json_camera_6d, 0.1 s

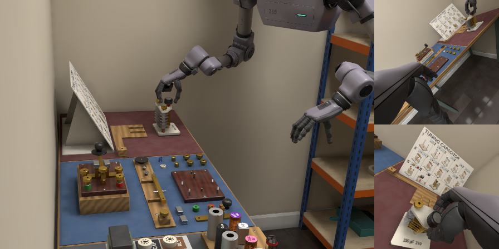R -79 -105 1967, -10 94 34, -99 -8 -7, 44, tips 15 18 124, 23 76 126, 5 76 125, -11 40 66, -27 38 60. L 401 45 1487, -10 93 34, 99 10 3, 96, tips 15 12 123, 26 -105 124, 5 -106 125, -16 -106 122, -40 -102 103. Base. Camera 721, 5 -94 -34
{"right": {"position": [-0.079, -0.105, 1.967], "rotation": [0.036, 0.344, -0.938, -0.994, -0.084, -0.069], "gripper": 0.044, "thumb": [0.015, 0.018, 0.124], "index": [0.023, 0.076, 0.126], "middle": [0.005, 0.076, 0.125], "ring": [-0.011, 0.040, 0.066], "little": [-0.027, 0.038, 0.060]}, "left": {"position": [0.401, 0.045, 1.487], "rotation": [0.004, -0.343, 0.939, 0.995, 0.097, 0.031], "gripper": 0.096, "thumb": [0.015, 0.012, 0.123], "index": [0.026, -0.105, 0.124], "middle": [0.005, -0.106, 0.125], "ring": [-0.016, -0.106, 0.122], "little": [-0.040, -0.102, 0.103]}, "base": [0.000, 0.000, 0.000]}

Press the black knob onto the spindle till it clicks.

{"right": {"position": [-0.079, -0.105, 1.967], "rotation": [0.036, 0.344, -0.938, -0.994, -0.085, -0.070], "gripper": 0.042, "thumb": [0.015, 0.019, 0.124], "index": [0.023, 0.074, 0.126], "middle": [0.005, 0.074, 0.125], "ring": [-0.012, 0.040, 0.065], "little": [-0.027, 0.038, 0.059]}, "left": {"position": [0.401, 0.045, 1.487], "rotation": [0.004, -0.343, 0.939, 0.995, 0.096, 0.031], "gripper": 0.096, "thumb": [0.015, 0.012, 0.123], "index": [0.026, -0.105, 0.124], "middle": [0.005, -0.106, 0.125], "ring": [-0.016, -0.106, 0.122], "little": [-0.040, -0.102, 0.103]}, "base": [0.000, 0.000, 0.000]}
